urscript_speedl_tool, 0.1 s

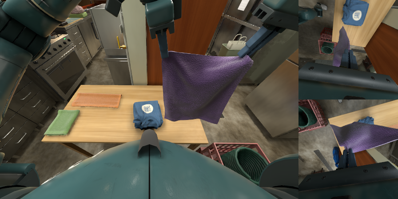R 279 128 292, -17 97 16, -98 -17 1, 4. L 43 127 293, 25 95 17, -5 -17 99, 2. Base. Head 0 49. Camera 1428, 0 75 66, 100 0 0

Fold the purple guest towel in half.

speedl(in_tool([0.000, 0.000, 0.000, 0.00, 0.00, 0.00]), a=5) # right
rq_move(242) # right
speedl(in_tool([0.000, 0.000, 0.000, 0.00, 0.00, 0.00]), a=5) # left
rq_move(253) # left
set_base([0.008, 0.137, 0.00])
set_head([0.00, 0.00])
